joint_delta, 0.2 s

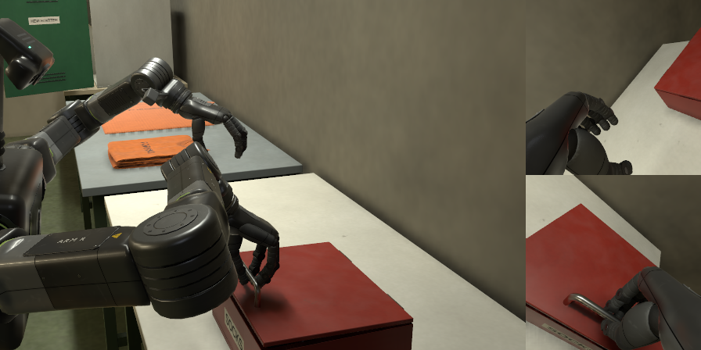R joints 114 38 -92 123 71 -84 82, 450 -83 145, -4 0 -100, 100 9 -4, 0, tips 15 35 124, 22 49 125, 4 50 124, -12 51 122, -28 49 109. L joints 108 76 -68 122 84 -70 30, 468 269 259, 24 -9 -97, -91 33 -25, 51, tips 15 -14 124, 21 -80 125, 4 -80 125, -13 -80 122, -28 -83 109. Torso joints 203. Base. Camera 256 -1005 620, 22 93 -30, 97 -23 -1

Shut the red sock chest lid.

R497500498508493500508500t501516494i497489495m500499499r500497498l500500501 L500500500502499500502499t500500500i500501500m500500500r500501500l500500500 B500500500
